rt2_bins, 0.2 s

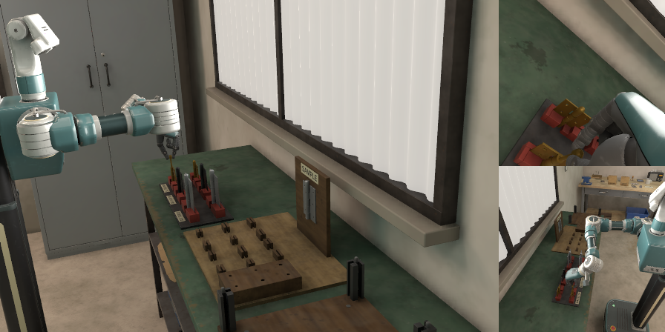R 459 211 908, 1 -3 -100, 100 1 1, 0, tips 16 35 124, 17 56 126, 6 45 63, -10 43 56, -22 42 50. Base. Camera 187 -1647 1490, 28 90 -33, 95 -31 -6

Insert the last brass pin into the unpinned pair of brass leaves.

0 128 128 124 128 128 128 255 128 128 128 128 128 128 128 128 128 128 128 128 128 128 128 128 128 128
